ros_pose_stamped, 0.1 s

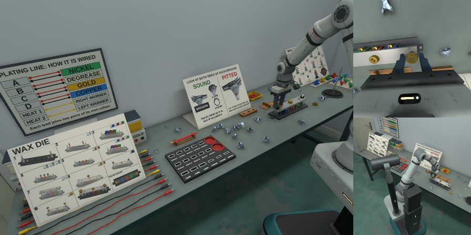R 138 -475 82, 0 0 -100, 91 42 0, 39. Base. Camera 723 513 670, 1 -85 -53, -100 4 -9
pose: {position: {x: 0.1376, y: -0.4750, z: 0.0820}, orientation: {x: 0.538, y: 0.843, z: -0.002, w: 0.001}}
gripper: {position: 0.0386}
base: {forward: 0.0000, left: 0.0000, turn_left: 0.000}

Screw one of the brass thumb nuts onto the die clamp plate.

pose: {position: {x: 0.1375, y: -0.4750, z: 0.0819}, orientation: {x: 0.534, y: 0.846, z: -0.001, w: 0.000}}
gripper: {position: 0.0439}
base: {forward: 0.0002, left: 0.0000, turn_left: 0.000}
